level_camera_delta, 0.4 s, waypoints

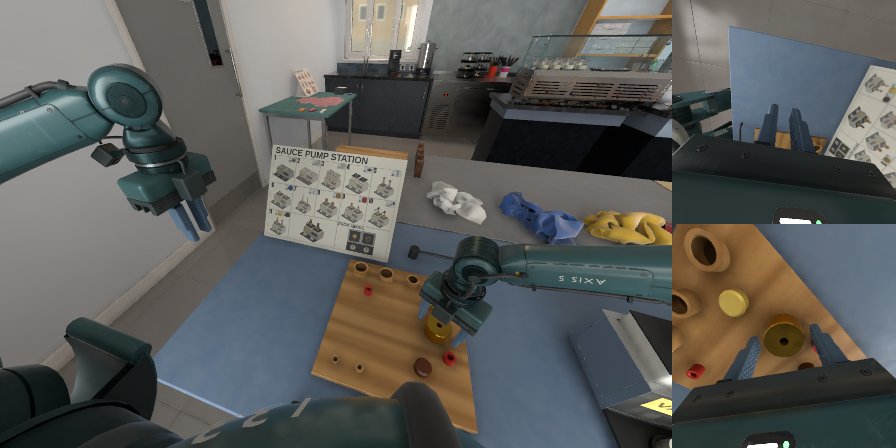R 222 476 240, 0 100 0, 64 0 -76, 69. L -245 257 305, 0 100 0, 34 0 94, 17. Base. Camera 518, 0 63 78, 100 0 0

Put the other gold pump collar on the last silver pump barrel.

R500511500501501500500 B500500500
